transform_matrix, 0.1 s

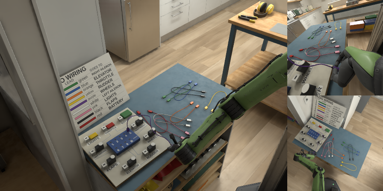R 299 -554 910, -2 -69 -72, -94 27 -23, 0, tips 18 36 106, 19 55 107, 6 45 63, -10 43 57. Base. Camera 1013 -179 1941, -61 -45 -66, -56 83 -4
matrix: -0.350 -0.936 -0.024 0.299 -0.668 0.267 -0.694 -0.554 0.656 -0.227 -0.719 0.910; gripper: 0.000; thumb: 0.018 0.036 0.106; index: 0.019 0.055 0.107; middle: 0.006 0.045 0.063; ring: -0.010 0.043 0.057
base: 0.000 0.000 0.000

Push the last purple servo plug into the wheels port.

matrix: -0.330 -0.940 -0.091 0.299 -0.696 0.307 -0.649 -0.554 0.638 -0.151 -0.755 0.903; thumb: 0.018 0.039 0.104; index: 0.019 0.052 0.106; ring: -0.010 0.042 0.057
